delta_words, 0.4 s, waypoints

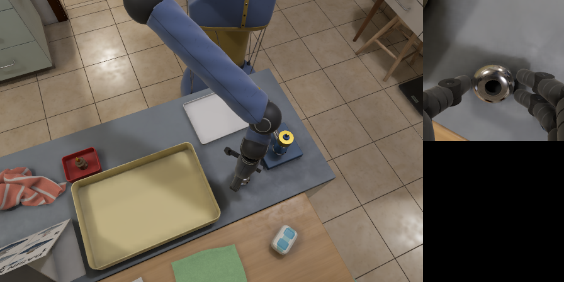R 150 1042 351, 0 100 0, 54 0 84, 60, tips 0 -42 176, 15 40 178, -15 41 178. Camera 1872, 3 90 42, 100 -4 0

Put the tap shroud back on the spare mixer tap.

R down 5 tipaway 0 close 21t500503500i500493500m500493500
